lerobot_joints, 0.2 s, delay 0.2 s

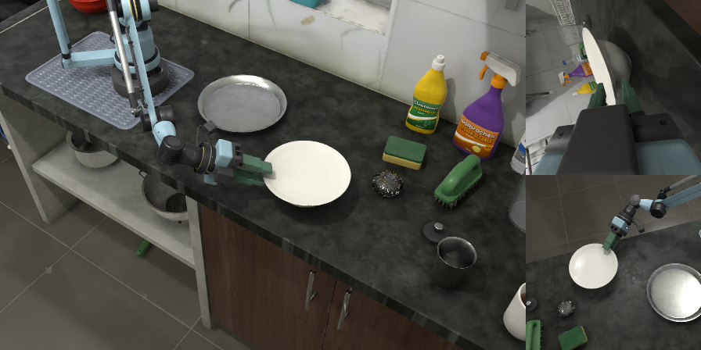R joints -8 54 138 65 78 6, 485 255 903, 9 91 -41, -4 -41 -91, 32. Camera 1316 81 1818, -66 14 -73, 19 98 1
{"j1.pos": -7.6, "j2.pos": 53.9, "j3.pos": 138.1, "j4.pos": 65.0, "j5.pos": 77.8, "j6.pos": 5.6, "grip.pos": 34}

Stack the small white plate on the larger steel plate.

{"j1.pos": -8.5, "j2.pos": 55.1, "j3.pos": 138.8, "j4.pos": 65.5, "j5.pos": 76.8, "j6.pos": 5.9, "grip.pos": 0}
